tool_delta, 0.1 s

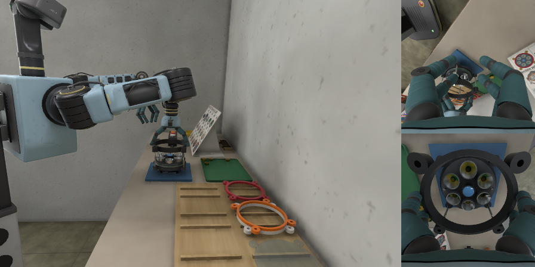R -124 281 971, 0 100 0, -100 0 -10, 112, tips 19 -79 123, 19 81 122, -19 81 122, -19 -79 123. L -262 210 1155, 19 97 -16, 66 0 75, 36, tips 18 26 130, 19 -26 131, -19 -26 131, -19 26 131. Base. Camera 422, 1 23 97, 100 -5 0

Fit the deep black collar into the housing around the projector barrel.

R500499502t500510505i500484507m500488506r500511505 L500500500500500500501t500500500i500500500m500500500r500500500 B500500500
